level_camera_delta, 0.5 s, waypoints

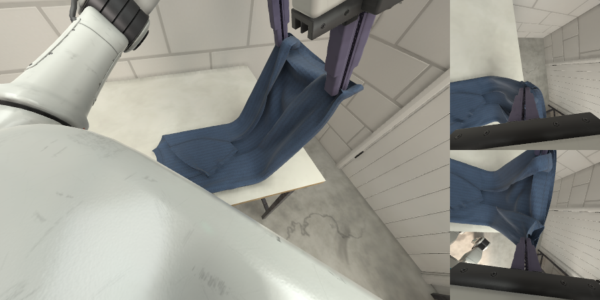R 196 148 248, 39 91 10, 89 -41 22, 3. L 146 150 464, 39 91 12, 88 -41 23, 4. Base. Head 32 54. Camera 471, 0 81 58, 100 0 0

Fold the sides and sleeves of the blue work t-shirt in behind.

R446510491498499504501 L442510489497499504496 B500500500 E500500
